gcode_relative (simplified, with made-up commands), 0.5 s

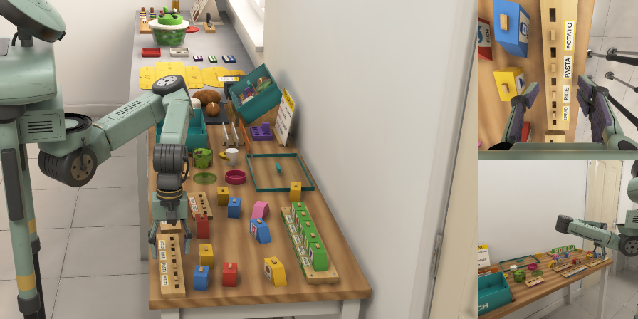R 455 -174 49, 0 0 -100, -99 12 0, 68. Base. Camera 218 -1609 926, 25 88 -40, 96 -26 3

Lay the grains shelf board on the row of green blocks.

G91 G1 X0.0 Y-0.3 Z-25.8
